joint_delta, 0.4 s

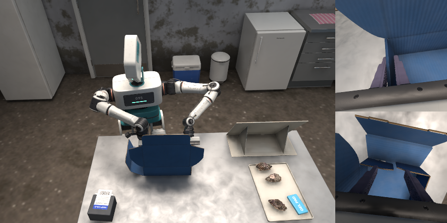R joints 120 3 -116 66 -53 83 -29, 515 -12 90, 0 0 -100, -99 14 0, 74. L joints 113 59 -122 115 48 -44 69, 601 245 46, 76 -14 -64, -17 -98 0, 17. Torso joints 204. Base. Camera 1539 -29 1333, -74 12 -66, 17 98 -2

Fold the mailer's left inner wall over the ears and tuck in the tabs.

R486498496495501498493501 L507501495490514503489490 T498 B500500500
